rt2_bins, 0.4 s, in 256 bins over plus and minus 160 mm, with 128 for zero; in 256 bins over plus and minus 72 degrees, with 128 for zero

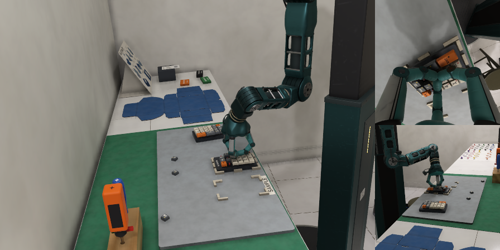R 181 247 35, 0 0 -100, -97 24 0, 0, tips 0 -9 134, 8 4 134, -6 4 133. Base. Camera -482 1188 663, 63 -67 -39, -75 -65 -9

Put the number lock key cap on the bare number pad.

0 168 178 144 128 128 133 222 128 118 131 139 134 131 116 135 132 128 128 128
